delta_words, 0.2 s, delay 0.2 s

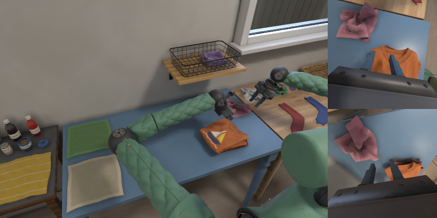R 529 786 1005, -41 91 0, 37 17 -91, 40. L 358 804 911, 51 81 29, 37 10 -92, 40. Base. Camera 1714, -1 64 77, 100 1 0

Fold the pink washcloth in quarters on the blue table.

R up 1 near 1 tipaway 0 L left 1 up 1 near 1 tipaway 0 B541460500
